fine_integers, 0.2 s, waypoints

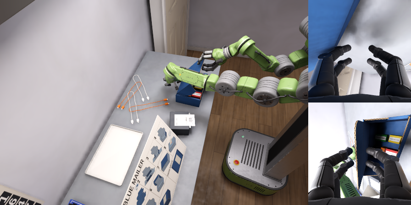R 559 -9 240, 77 9 -64, -63 -7 -77, 30, tips 18 -23 147, 18 23 147, -18 23 146, -18 -23 147. L 734 28 63, 19 -48 -86, 77 61 -17, 40, tips 19 28 147, 18 -28 147, -18 -28 146, -18 28 146. Base. Camera 357 877 1036, 34 -51 -79, -89 -44 -9
55916,-888,23995,-17751,15872,-7446,3001,1823,-2309,14689,1842,2291,14662,-1842,2334,14646,-1842,-2289,14690,73437,2751,6263,11279,24596,-5174,4003,1883,2816,14667,1842,-2787,14702,-1842,-2772,14622,-1842,2775,14628,0,0,0

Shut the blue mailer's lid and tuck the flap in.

55913,-858,24038,-17749,15871,-7446,1450,1823,-1289,14693,1842,1503,14668,-1842,1541,14650,-1842,-1334,14698,73524,2724,6238,11327,24609,-5058,4000,1882,2818,14671,1842,-2887,14602,-1842,-2790,14598,-1842,2795,14634,17,-20,3
